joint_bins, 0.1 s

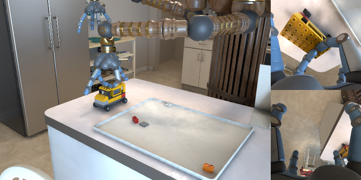R joints 50 106 -84 82 106 -98 -56, 750 -351 1233, 0 0 -100, 0 100 0, 195, tips 0 -110 179, 109 0 179, 0 109 179, -109 0 179. L joints 29 91 -94 74 91 -87 -15, 818 159 1014, 0 0 -100, -50 86 0, 5, tips 0 15 157, 140 0 163, 0 -10 156, -141 0 161. Torso joints 342. Base. Camera 1129 1308 1439, -35 -87 -35, -93 37 1

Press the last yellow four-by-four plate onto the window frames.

128 128 128 128 128 128 128 255 128 128 128 128 128 128 128 128 128 128 128 128 128 127 128 127 127 128 128 12 128 128 128 128 128 128 128 128 128 130 128 130 128 128 128 128
